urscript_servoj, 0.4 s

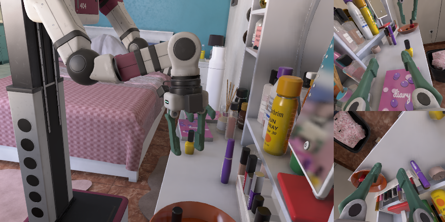R joints 28 21 84 15 -104 64, 495 -367 111, 13 -10 -99, 87 50 6, 40. L joints 34 -7 44 87 -54 72, 526 -86 82, 36 -92 -14, -93 -35 -11, 58. Torso joints 799. Camera 503 -870 375, -11 93 -35, 99 14 6
servoj([0.4817, 0.3705, 1.4592, 0.2687, -1.8100, 1.1249]) # right
rq_move(154) # right
servoj([0.5896, -0.1222, 0.7628, 1.5193, -0.9359, 1.2586]) # left
rq_move(106) # left
set_torso([0.799])

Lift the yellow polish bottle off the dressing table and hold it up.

servoj([0.5670, 0.1248, 1.4126, 0.1180, -1.9153, 1.4376]) # right
servoj([0.5888, -0.1229, 0.7649, 1.5174, -0.9359, 1.2600]) # left
